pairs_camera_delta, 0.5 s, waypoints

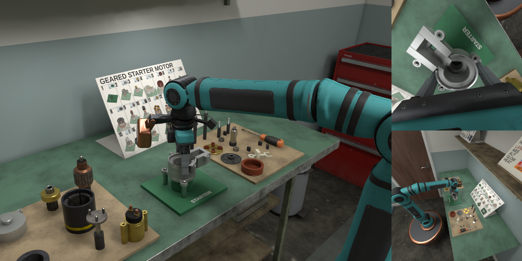R -41 97 1069, -3 90 43, 20 43 -88, 86. Base. Camera 654, 4 -90 -44

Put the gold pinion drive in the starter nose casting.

position x=+0 y=-8 z=-4 grip=+15 | base forward=+0 left=+0 turn_left=+0.0
